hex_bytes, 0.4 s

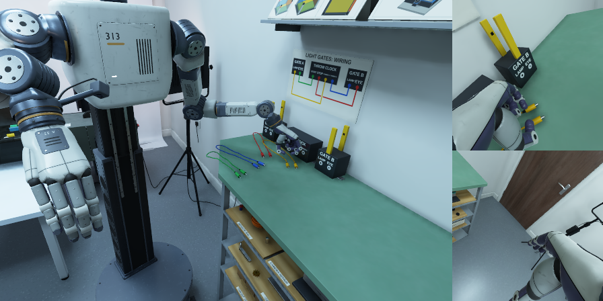R -228 284 338, 0 100 0, 67 0 -75, 96, tips 15 -12 123, 21 106 124, 4 106 125, -13 107 122, -28 104 102. L 288 494 967, 1 97 -26, -99 4 11, 10, tips 17 -29 107, 17 -65 108, 6 -43 74, -10 -40 66, -22 -39 60. Base. Camera 546, 2 45 90, 100 -5 0

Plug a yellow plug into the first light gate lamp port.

8008008008008008000008008008008008008008008008008008008008008008006E782482E7CB80177FE4A800800800800800800800800800800800800800800800800800800
